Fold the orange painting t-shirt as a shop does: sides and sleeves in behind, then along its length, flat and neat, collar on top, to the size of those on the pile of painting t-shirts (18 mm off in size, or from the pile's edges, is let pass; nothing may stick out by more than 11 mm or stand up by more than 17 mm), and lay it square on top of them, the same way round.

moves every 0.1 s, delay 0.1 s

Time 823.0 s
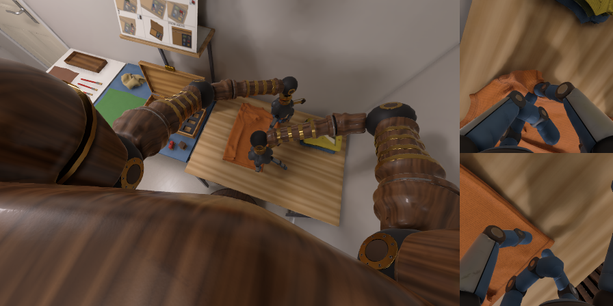C569 R549722319519598493467499406031t500477677i640500661m500527679r526500613e623599313 L581709386514599498580487441000t500508678i474500614m500488679r360500660e473619356 E518569

R504509498504500509500
R504508497503500508500
R502506498502500507500
R500504499502500504500
hold
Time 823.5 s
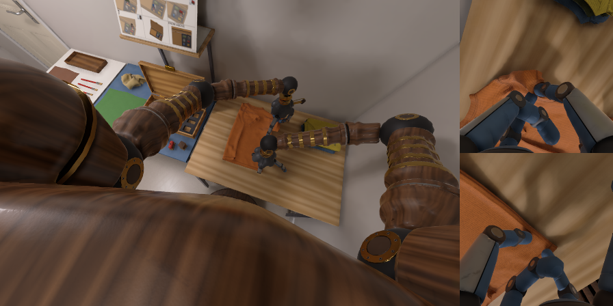C569 R550727319505600498467500406031t500477677i640500661m500527679r526500613e632601304 L580709386514599498580487441000t500508678i474500614m500488679r360500660e472619356 E518569

R499499499500500500500 L499499499
hold
R499500499
R499502499
R500503499
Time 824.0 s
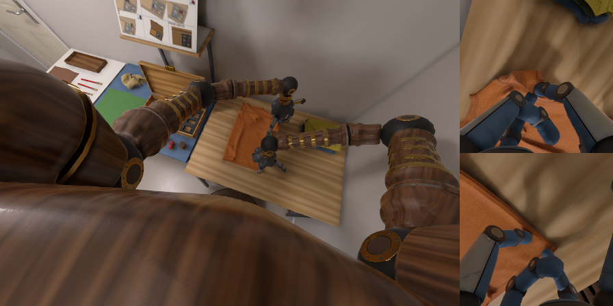C569 R550727319505600498467500406031t500477677i640500661m500527679r526500613e633602303 L581709386514599498580487441000t500508678i474500614m500488679r360500660e473619356 E518569

R500503499
R499502499
R499501499
R499501500
hold
R500501500
hold
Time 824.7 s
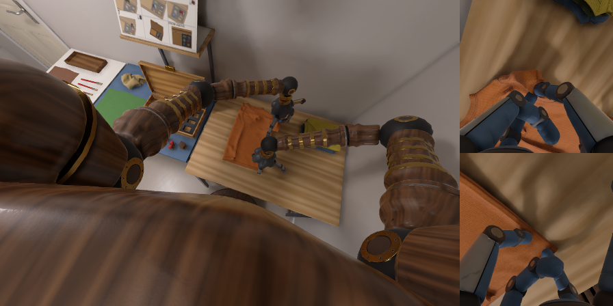C569 R551728319505600498467499406030t500477677i640500661m501526678r526500613e633602303 L581709386514599498580487441000t500508678i474500614m500488679r360500660e473619356 E518569

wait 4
Rt500505503m499495500
hold
Rt500505503m500495500
R499502498t500508500m500495500
Rt500510498m500495500
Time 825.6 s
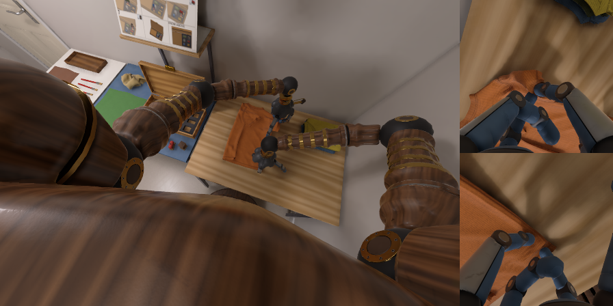C569 R551728319505600498467500406018t500483679i640500661m500521678r526500613e633602303 L581709386514599498580487441000t500508678i474500614m500488679r360500660e473619356 E518569

Rt500512496m500495500
Rt500508496m500495499
Rm500495499
Rm500495499
Rm500495499
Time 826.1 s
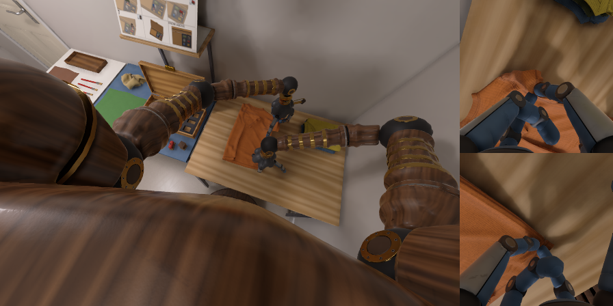C569 R551728319505600498467500406001t500494676i640500661m500514677r526500613e633603303 L581709386514599498580487441000t500508678i474500614m500489679r360500660e473619356 E518569

Rm500495499
Rm500495499
Rm500494499
Rm500494498
Rm500493498
R500501501 L498499500
R500498501500500498500 L497498500500499500500
R499495501500500497500 L495496500500498499500
R498494500500500497500m500494497 L494496501
